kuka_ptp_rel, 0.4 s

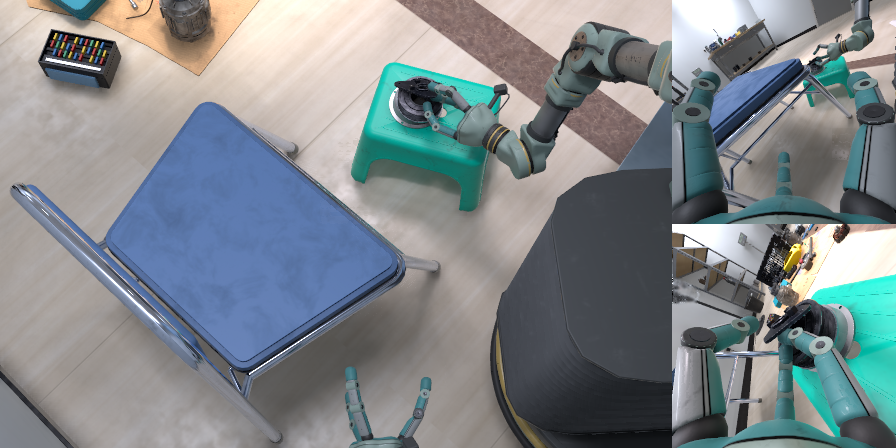R joints 14 46 -83 69 -11 -100 1, 368 -547 286, 70 -70 -17, -12 12 -99, 25, tips 0 -40 145, 3 -2 145, -14 11 148. L joints 43 24 -47 40 -73 99 130, 541 98 473, -1 -100 -7, -100 1 1, 142, tips 0 82 147, 71 -41 147, -71 -41 147. Torso joints 19. Camera 622 384 1878, -2 -38 -92, -100 4 0

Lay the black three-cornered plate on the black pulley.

R: GRIP(33.3)
R: SET_index({index_x 8.7, index_y 8.5, index_z 0.5})
